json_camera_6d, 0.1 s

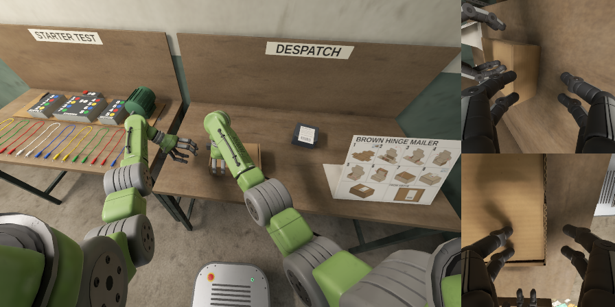R -46 46 799, 0 60 80, -7 80 -60, 71, tips 18 -44 147, 18 44 147, -18 44 147, -18 -46 146. L -192 6 830, 72 46 52, -69 47 55, 63, tips 18 40 147, 18 -39 147, -18 -38 146, -18 40 147. Base. Camera 1558, 0 -61 -80
{"right": {"position": [-0.046, 0.046, 0.799], "rotation": [0.997, 0.060, -0.040, -0.072, 0.798, -0.598], "gripper": 0.071, "thumb": [0.018, -0.044, 0.147], "index": [0.018, 0.044, 0.147], "middle": [-0.018, 0.044, 0.147], "ring": [-0.018, -0.046, 0.146]}, "left": {"position": [-0.192, 0.006, 0.830], "rotation": [-0.012, 0.755, -0.655, -0.691, 0.467, 0.552], "gripper": 0.063, "thumb": [0.018, 0.040, 0.147], "index": [0.018, -0.039, 0.147], "middle": [-0.018, -0.038, 0.146], "ring": [-0.018, 0.040, 0.147]}, "base": [0.000, 0.000, 0.000]}

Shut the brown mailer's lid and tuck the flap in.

{"right": {"position": [-0.046, 0.049, 0.802], "rotation": [0.998, 0.056, -0.041, -0.070, 0.792, -0.607], "gripper": 0.072, "thumb": [0.018, -0.043, 0.147], "index": [0.018, 0.044, 0.147], "middle": [-0.018, 0.045, 0.147], "ring": [-0.018, -0.043, 0.146]}, "left": {"position": [-0.193, 0.006, 0.830], "rotation": [-0.013, 0.754, -0.657, -0.693, 0.467, 0.549], "gripper": 0.063, "thumb": [0.018, 0.040, 0.147], "index": [0.018, -0.040, 0.147], "middle": [-0.018, -0.039, 0.146], "ring": [-0.018, 0.040, 0.147]}, "base": [0.000, 0.000, 0.000]}
